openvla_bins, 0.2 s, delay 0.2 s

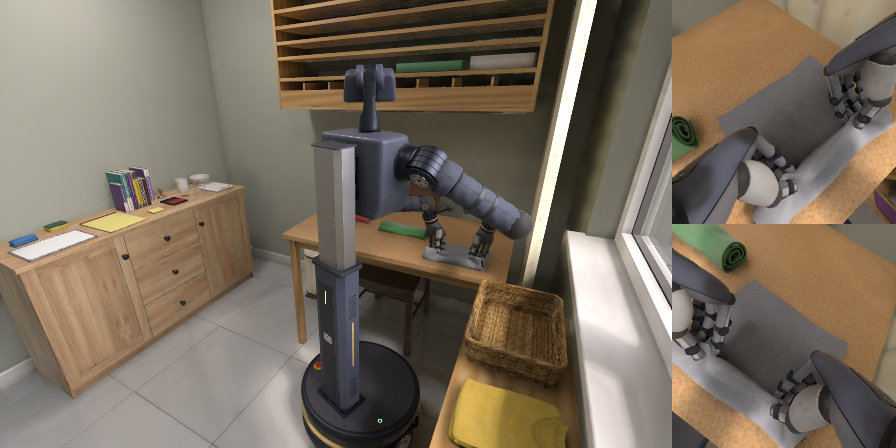R 583 140 1460, -38 93 3, 34 11 94, 5, tips 16 33 125, 21 53 126, 4 53 127, -13 48 122, -28 50 109. L 465 120 1522, -5 98 -18, -65 -17 -75, 4, tips 16 -33 126, 21 -52 126, 4 -52 126, -13 -48 122, -28 -50 109. Base. Camera 788, -3 -92 -39

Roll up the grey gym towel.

130 127 132 147 132 118 110 128 125 128 128 131 128 128 132 128 129 129 128 129 129 128 130 128 131 147 131 118 110 128 131 128 128 124 127 128 126 127 129 126 128 128 126 128 128 128 128
